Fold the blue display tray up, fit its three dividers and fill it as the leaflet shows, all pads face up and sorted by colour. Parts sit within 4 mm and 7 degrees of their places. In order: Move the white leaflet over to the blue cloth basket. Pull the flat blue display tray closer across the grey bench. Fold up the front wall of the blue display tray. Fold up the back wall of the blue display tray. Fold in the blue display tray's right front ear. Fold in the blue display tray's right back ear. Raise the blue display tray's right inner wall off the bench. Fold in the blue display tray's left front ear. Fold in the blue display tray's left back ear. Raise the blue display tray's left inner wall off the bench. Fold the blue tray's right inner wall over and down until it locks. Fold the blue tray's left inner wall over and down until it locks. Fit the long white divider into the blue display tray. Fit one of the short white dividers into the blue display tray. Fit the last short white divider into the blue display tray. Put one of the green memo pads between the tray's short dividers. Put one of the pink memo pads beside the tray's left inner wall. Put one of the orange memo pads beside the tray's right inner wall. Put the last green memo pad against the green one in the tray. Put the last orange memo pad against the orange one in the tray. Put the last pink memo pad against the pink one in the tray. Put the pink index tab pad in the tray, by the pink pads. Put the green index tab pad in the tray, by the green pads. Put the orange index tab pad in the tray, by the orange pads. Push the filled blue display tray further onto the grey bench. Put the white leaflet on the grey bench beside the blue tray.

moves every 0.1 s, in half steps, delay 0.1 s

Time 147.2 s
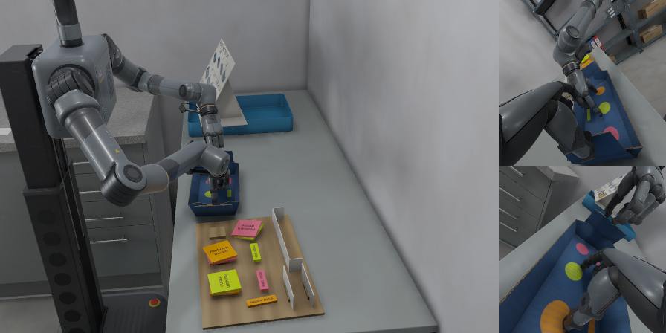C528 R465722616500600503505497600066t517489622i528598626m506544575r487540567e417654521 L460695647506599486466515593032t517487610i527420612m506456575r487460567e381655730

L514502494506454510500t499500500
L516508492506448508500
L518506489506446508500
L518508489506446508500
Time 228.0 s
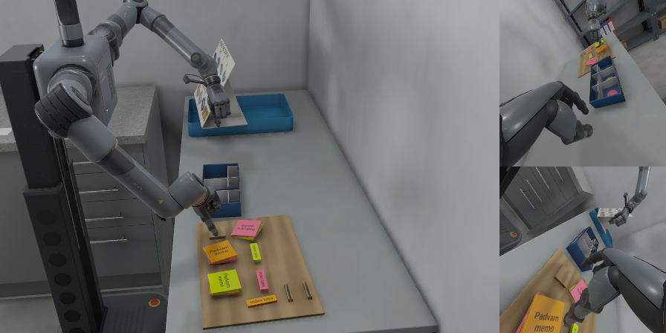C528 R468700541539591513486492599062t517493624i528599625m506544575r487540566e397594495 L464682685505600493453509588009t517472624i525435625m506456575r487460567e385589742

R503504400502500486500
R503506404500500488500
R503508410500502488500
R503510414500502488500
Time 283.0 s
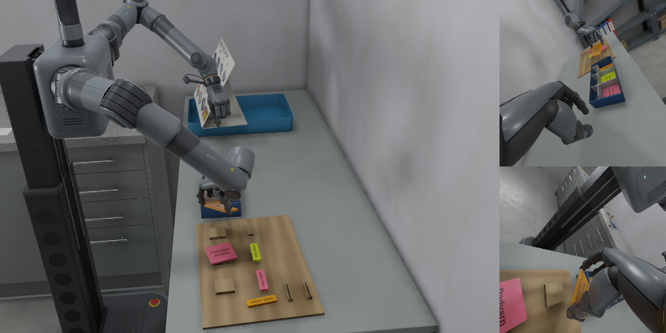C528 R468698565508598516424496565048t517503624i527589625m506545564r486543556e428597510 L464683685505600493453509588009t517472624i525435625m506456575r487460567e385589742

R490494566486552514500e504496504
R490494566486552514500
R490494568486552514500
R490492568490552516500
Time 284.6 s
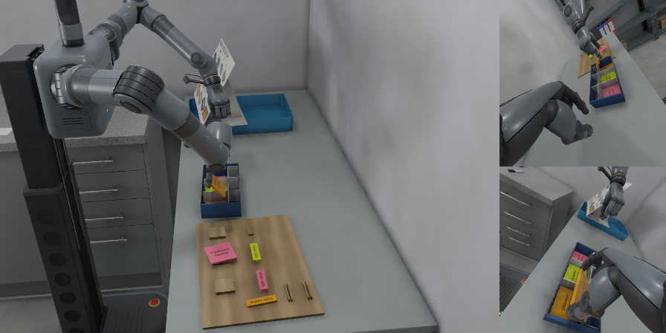C528 R462696599485599500506501600048t517503624i527589625m506545564r486543556e435593518 L465682685505600493453509588009t517472624i525435625m506456575r487460567e385589742

R498536498
R500538498
R500538500
R500528500
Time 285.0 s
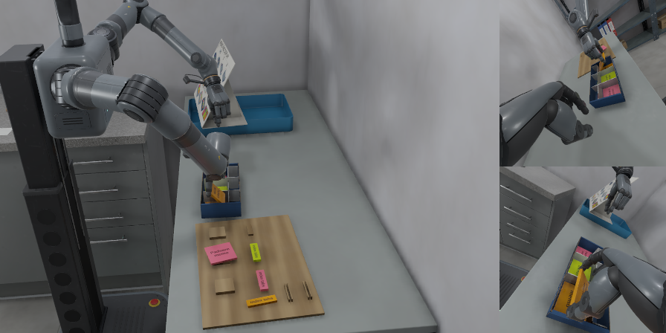C528 R462705599485599500506501600048t517503624i527589625m506545564r486543556e437599519 L465682685505600493453509588009t517472624i525435625m506456575r487460567e385589742

R500520500
R498514500
R498512500
hold
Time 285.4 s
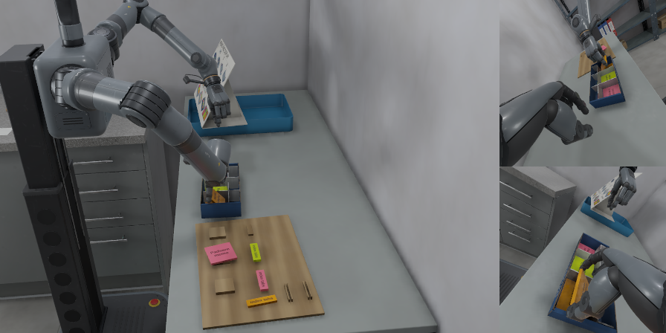C528 R462708599485599500506501600048t517503624i527589625m506545564r486543556e437602519 L464682685505600493453509588009t517472624i525435625m506456575r487460567e385589742

Rt500513500
hold
hold
R502500502
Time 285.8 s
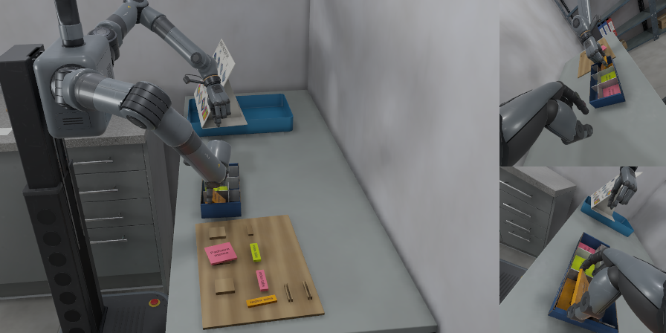C528 R462709599485599500506501600048t516503624i527589625m506545564r486543556e437602519 L465682685505600493453509588009t517472624i525435625m506456575r487460567e385589742

R504500502
R502500502t503513501
hold
hold
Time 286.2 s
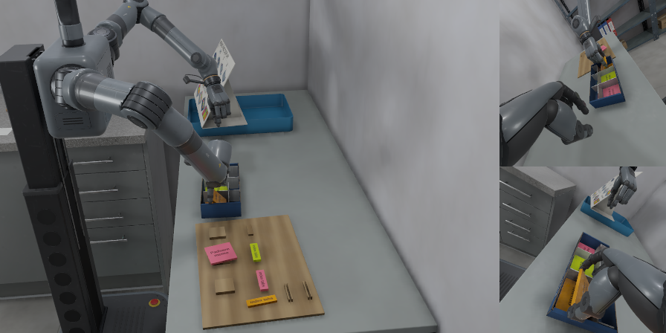C528 R462709599485599500506501600048t516503624i527589625m506545564r486543556e438602519 L465683685505600493453509588009t517472624i525435625m506456575r487460567e385589742

hold
Rt501510500i499490500
Rt501503500i500497500
Rt500499500i500501500
Rt500499500i500501500
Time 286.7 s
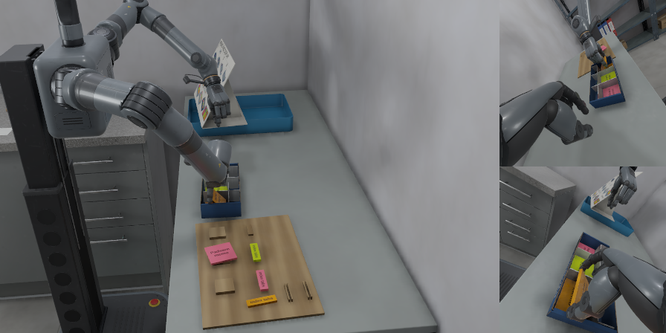C528 R462709599485599500506501600049t517502624i528590625m506545564r486543556e438602519 L465682685505600493453509588009t517472624i525435625m506456575r487460567e385589742

Rt500498500i500502500
Rt500498500i500502500
Rt500495500i501506500m500500502r500499502
Rm500499505r500499505
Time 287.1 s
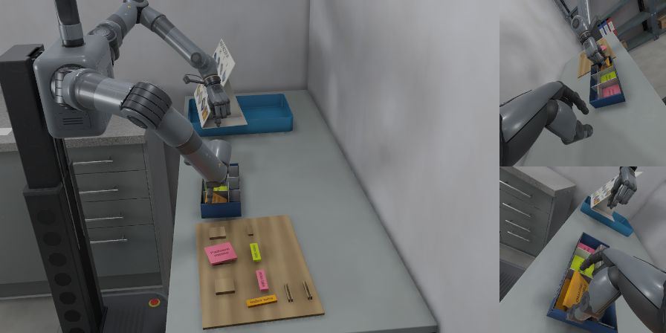C528 R462709599485599500506501600055t516498624i528594625m506545564r486543557e438602519 L464682685505600493453509588009t517472624i525435625m506456575r487460567e385589742

Rm500499507r500499505
Rm500499507r500499505
Rt500499500m500500506r500499505
Rr500499504
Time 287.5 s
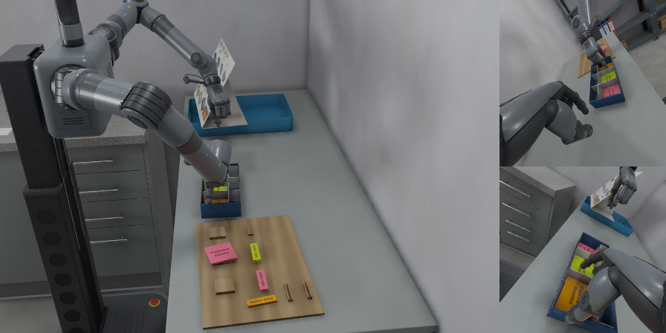C528 R462709599485599500506501600059t516495624i528597625m506543573r487541563e438602519 L465682685505600493453509588009t517472624i525435625m506456575r487460567e385589742

Rr500499503
hold
hold
R500488500t500498500i500502500r500500501
R500476496500496500500
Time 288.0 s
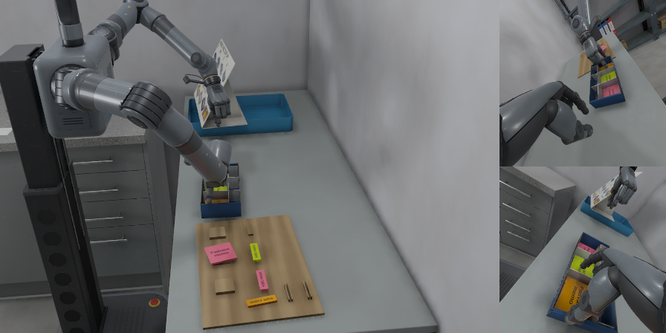C528 R462708599485599500506501600060t516495624i528598625m506544574r487540566e437601519 L465682685505600493453509588009t517472624i525435625m506456575r487460567e385589742

R503468482500480504500
R507468464498464508500t501500500
R509478452496454512500
R508488448494450514500
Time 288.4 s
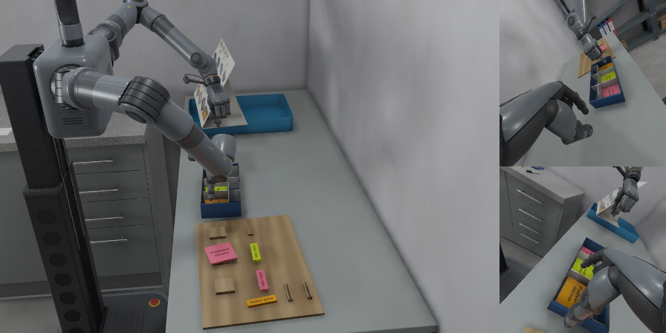C528 R463702593482598496487502599063t517493624i528600625m506544574r487540567e438598520 L464682685505600493453509588009t517472624i525435625m506456575r487460567e385589742

R510494448494448514500
R508496448492446512500e523512531
R506498446492446512500
R506500446490446512500
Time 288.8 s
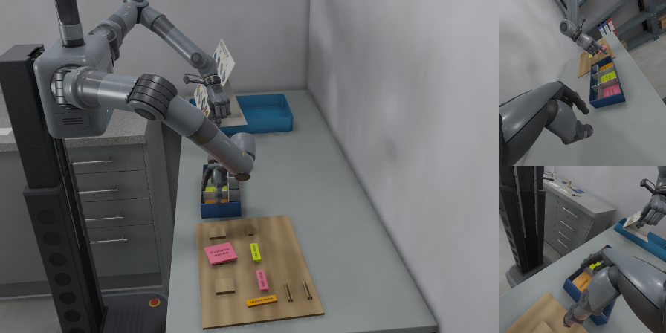C528 R465701581477596483450503586063t517493624i528600625m506544574r487540567e442600526 L465683685505600493453509588009t517472624i525435625m506456575r487460567e385589742

R506500448488446510500e521516533
R506500448488446508500e517518528
R506502446488446508500e517508531
R504502446488446506500e515508528
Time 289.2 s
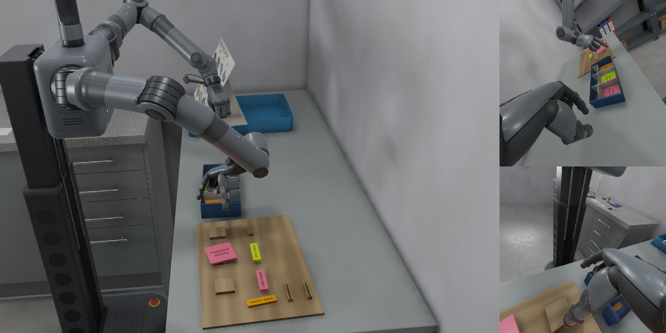C528 R466700569480592468420503560063t517493624i528600625m506544574r487540567e446602533 L465682685505600493453509588009t517472624i525435625m506456575r487460567e385589742

R502502448486446506500e509508518
R502504448486446504500
R502510446486446502500
R502516446486446502500e504502510
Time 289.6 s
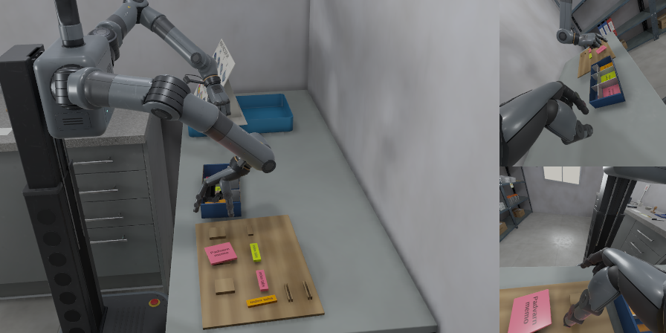C528 R468701557493588454403504523063t517493624i528600625m506544574r487540567e448603536 L464683685505600493453509588009t517472624i525435625m506456575r487460567e385589742

R502524446486446500500e504510508
R502528448486450500500e502510504
R501524460490460500500e500516498
R499518474494474498500e498510494
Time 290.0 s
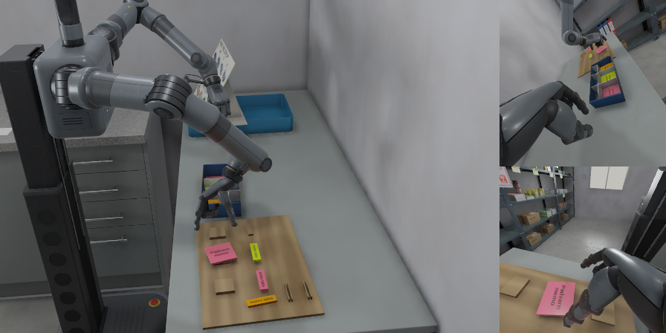C528 R469706545511583446401503485063t517493624i528600625m506544574r487540567e448605536 L465682685505600493453509588009t517472624i525435625m506456575r487460567e385589742

R500510486496486498500
R500502496
hold
hold
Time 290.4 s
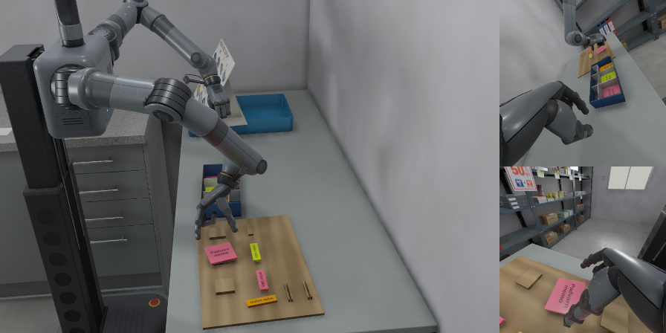C528 R469708543517582445403504476063t517493624i528600625m506544574r487540567e448605536 L464682685505600493453509588009t517472624i525435625m506456575r487460567e385589742

R500522500
R500544500
R500546500
R500536500
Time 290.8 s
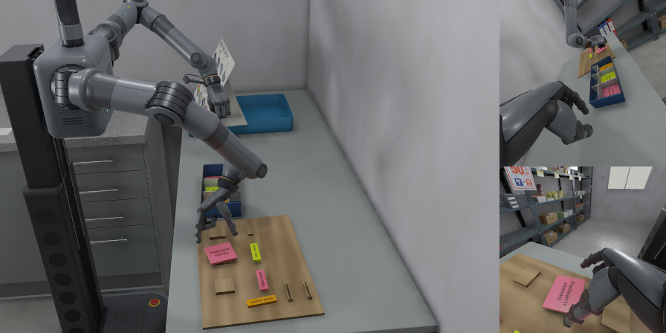C528 R469714543516582445403504476063t517493624i528600625m506544574r487540567e448611538 L464682685505600493453509588009t517472624i525435625m506456575r487460567e385589742

R498530500
R498528500
R500516500
hold
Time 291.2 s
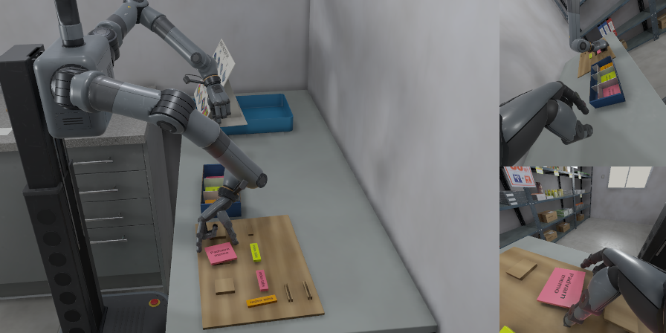C528 R469720543516582445403504476063t517493624i528600625m506544574r487540567e449615540 L464682685505600493453509588009t517472624i525435625m506456575r487460567e385589742

R500500500
hold
Rt500503500i500497500
Rt500505500i500495500
Rt500505500
Rt500504500i500496500
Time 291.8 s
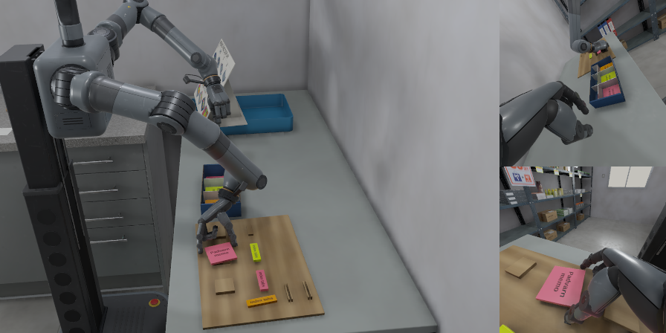C528 R469720543517582445403504476055t517498624i528595625m506544574r487540567e449615540 L465682685505600493453509588009t517472624i525435625m506456575r487460567e385589742

Rt500504500i500495500
Rt500504500
Rt500504500i500496500
Rt500501500i500499500
Rt500505500i500494500m500500499r500500499
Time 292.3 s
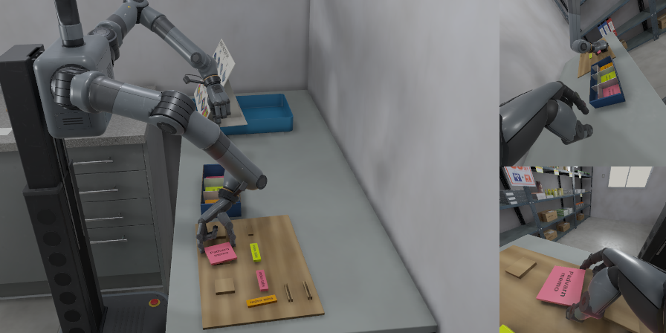C528 R469720543517582445403504476050t517501624i528591625m506544574r487540567e449615540 L465682685505600493453509588009t517472624i525435625m506456575r487460567e385589742

Rt500511501i499489501m500500497r500500497
Rt500514501i499487501
Rm500500497r500500497
Rt502514500i499486499m500500497r500500497
Rm500500497r500500497
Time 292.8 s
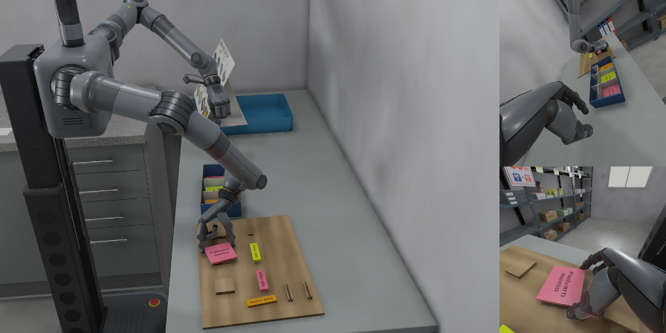C528 R469720543517582445403504476048t516503624i527590626m506544571r487540563e449615540 L465682685505600493453509588009t517472624i525435625m506456575r487460567e385589742

Rm500500497r500500497
R500498500
R500486500i499487500m500500497r500500497
R500470502500502500500
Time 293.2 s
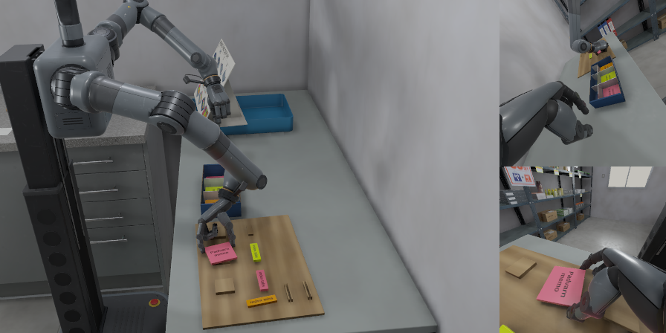C528 R469720543517582445403504476048t516502624i527589625m506544568r487540560e449614540 L465683685505600493453509588009t517472624i525435625m506456575r487460567e385589742

R500450512502508500500
R501434528506514502500m500501498r500501499
R502432554512530502500
R502440578518544503500
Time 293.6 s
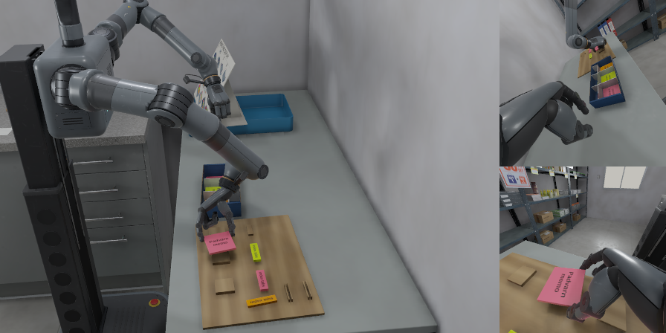C528 R469708547512584447401504485048t516503624i527589625m506544565r487541558e448607536 L464682685505600493453509588009t517472624i525435625m506456575r487460567e385589742

R503452590520548503500m500500499r500501499
R503464592520550499500
R501480590520552497500
R499492590522552495500
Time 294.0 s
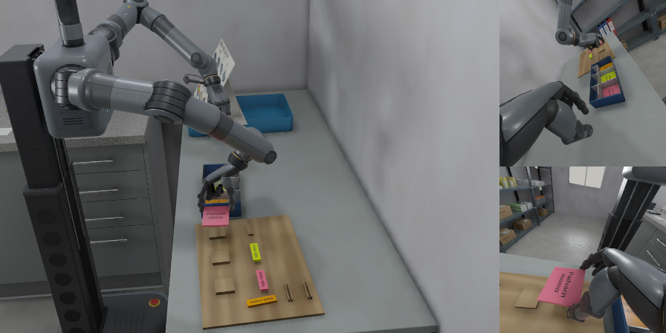C528 R469699567494591459402504522048t516503624i527589625m506545564r487542557e447607535 L465683685505600493453509588009t517472624i525435625m506456575r487460567e385589742

R499500590522552493500e496514490
R499500590522552491500e494508486
R499500590522550489500
R499498592522550487500
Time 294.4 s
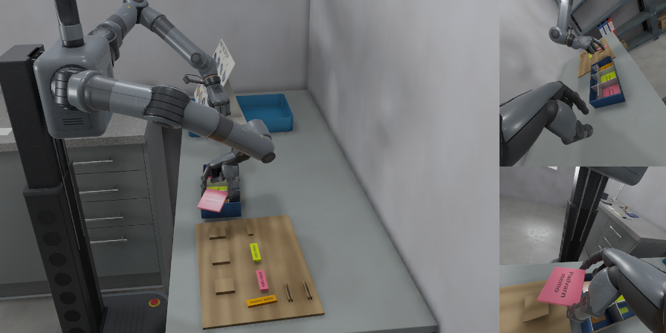C528 R469698588487597478418502558048t516503624i527589625m506545564r487542557e446609533 L465682685505600493453509588009t517472624i525435625m506456575r487460567e385589742

R495498590520552485500
R495498590518552483500
R495496592516552484500
R495496594515552482500
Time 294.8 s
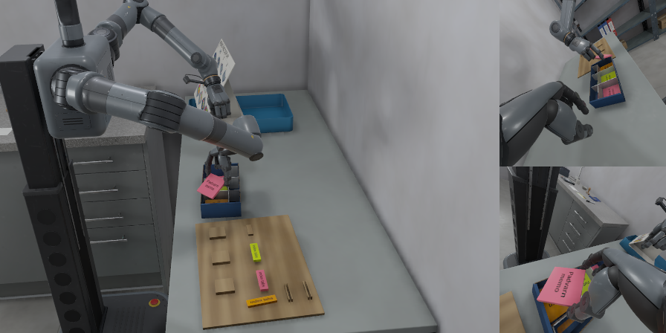C528 R468698608493600494446501584048t516503624i527589625m506545564r487542557e444610529 L465682685505600493453509588009t517472624i525435625m506456575r487460567e385589742

R495494592513550480500
R495490592511550480500
R495488590509550480500t503514500r500501500
R493488588507546480500
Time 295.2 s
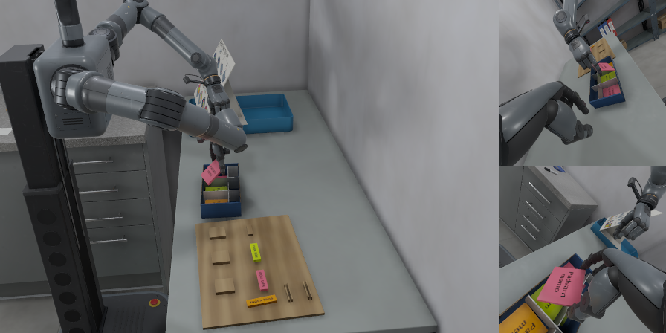C528 R468696629507600503481499598048t516503624i527589625m506545564r487542557e447605534 L465682685505600493453509588009t517472624i525435625m506456575r487460567e385589742

R492490572505536482500
R496492550504526488500
R499494524502514492500
hold
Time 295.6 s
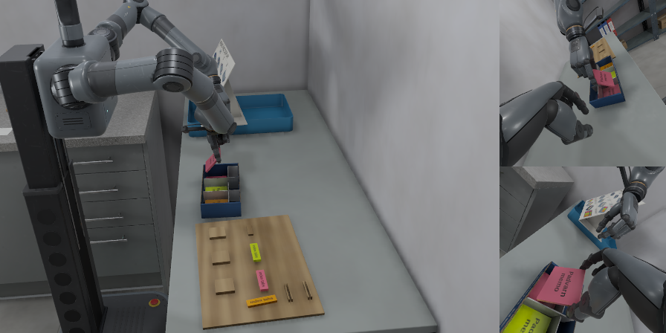C528 R467694643518598503505496600048t517503624i527589625m506545564r486543557e450586554 L464683686505600493453509588009t517472624i525435625m506456575r487460567e385589742

hold
hold
hold
R500500502
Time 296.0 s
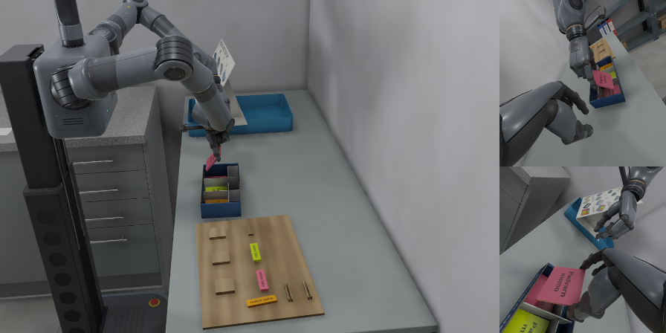C528 R467693642519598503506496600048t517503624i527589625m506545564r486543557e450585555 L465682685505600493453509588009t517472624i525435625m506456575r487460567e385589742

R500500504
hold
hold
hold
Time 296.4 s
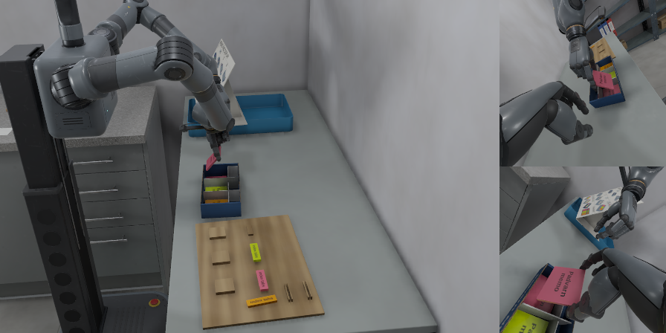C528 R467694643519598503506496600048t517503624i527589625m506545564r486543557e450585555 L464683685505600493453509588009t517472624i525435625m506456575r487460567e385589742

R494508500502498494500
R492518498502498490500
R494528498502498492500
R496536500
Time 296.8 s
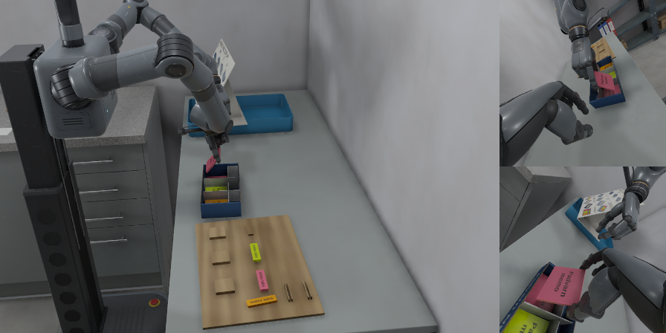C528 R466696642524597504504495600048t517503624i527589625m506545564r486543557e450584560 L465682685505600493453509588009t517472624i525435625m506456575r487460567e385589742

R498540500
R500538498
R500532498
R500522500
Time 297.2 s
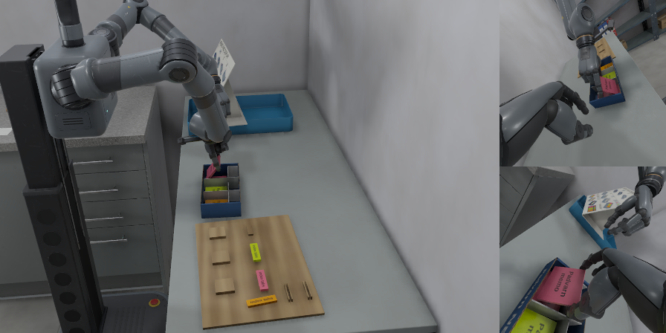C528 R466705642524597504504495600048t517503624i527589625m506545564r486543557e452591562 L465683685505600493453509588009t517472624i525435625m506456575r487460567e385589742

R498516500
R500512500
hold
R500502500
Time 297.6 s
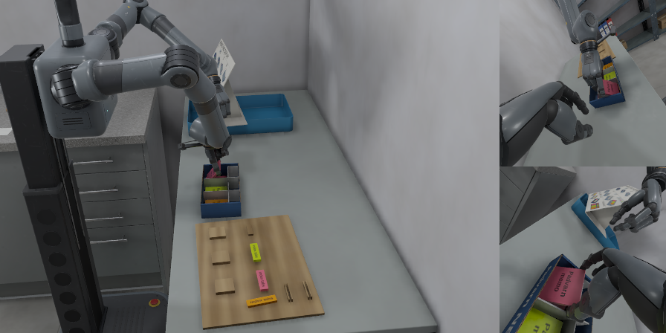C528 R466708643524597504504494600048t517503624i527589625m506545564r486543557e452593562 L464682685505600493453509588009t517472624i525435625m506456575r487460567e385589742

hold
hold
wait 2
R500500498
R500500496
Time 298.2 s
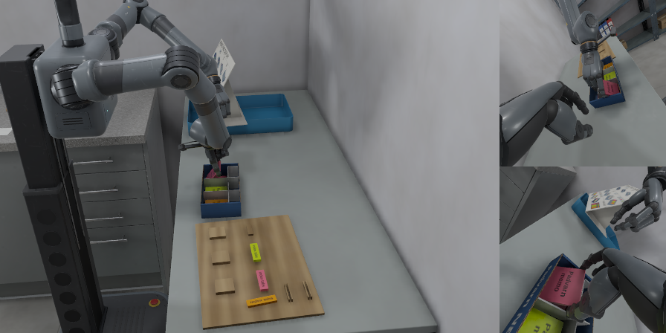C528 R466708643524597504504494600048t517503624i527589625m506545564r486543557e452593562 L465682685505600493453509588009t517472624i525435625m506456575r487460567e385589742

hold
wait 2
R500498502
R502498504
hold
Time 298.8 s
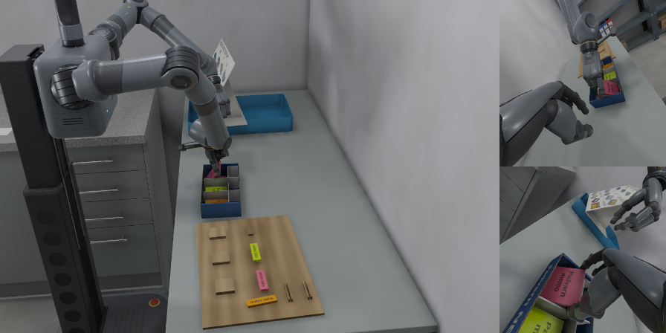C528 R466708643524597504504494600048t517503624i527589625m506545564r486543557e452593562 L465682685505600493453509588009t517472624i525435625m506456575r487460567e385589742

hold
hold
Rt500507500i499493500
Rt501500500i500499500
Rt500499500i500501500
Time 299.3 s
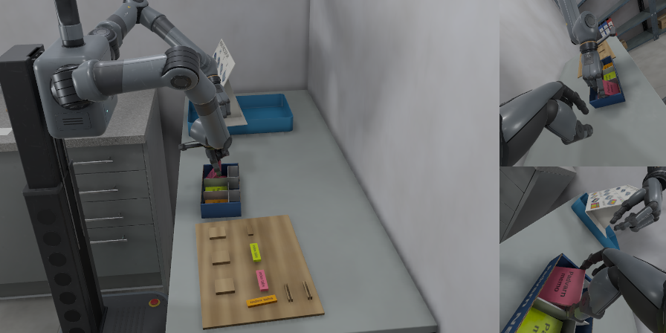C528 R466708643524597504504494600049t517502623i527590625m506545564r486543557e452594562 L465682685505600493453509588009t517472624i525435625m506456575r487460567e385589742

Rt500499500i500502500
Rt500498500i500502500
Rt500498500i500503500
Rt500494500i501506500m500499504r500499504
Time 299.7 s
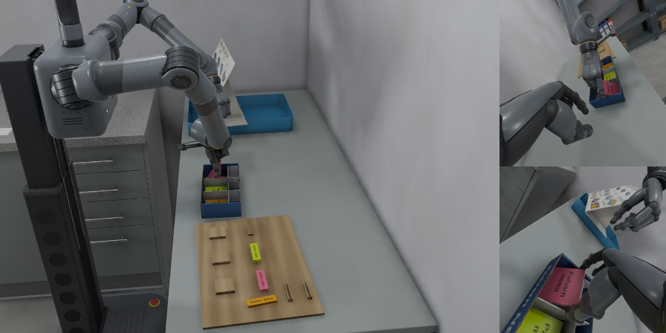C528 R466708643524597504504494600053t517499623i528592625m506545564r486543557e452594562 L465682685505600493453509588009t517472624i525435625m506456575r487460567e385589742

Rt500495500m500499507r500499505
Rm500499508r500499505
Rm500500506r500499505
Rm500500504r500499504
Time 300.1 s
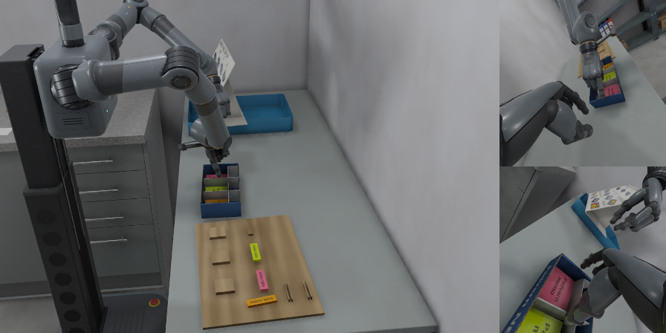C528 R466708643524597504504494600060t517494623i528597625m506543572r487541563e452594562 L465682685505600493453509588009t517472624i525435625m506456575r487460567e385589742

Rm500501503r500499504
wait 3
Rt499499500i500502500
Rt500496500i501505500
Rt500494499i501507499
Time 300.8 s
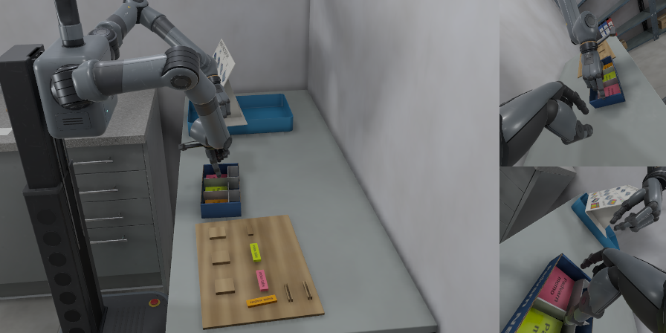C528 R466708643524597504504494600062t517494623i528599625m506544575r487541567e452594562 L465682685505600493453509588009t517472624i525435625m506456575r487460567e385589742

Rt500494499
hold
hold
hold
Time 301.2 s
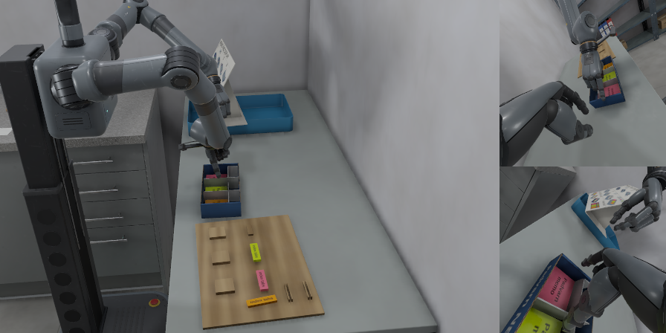C528 R466708643524597504504494600071t517487622i529605624m506544575r487541567e452594562 L465682685505600493453509588009t517472624i525435625m506456575r487460567e385589742

hold
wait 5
R500490500t500512502i499495501
R500478496500502500500t500517501i499490501
R507470468500510496500t500517497i499489501
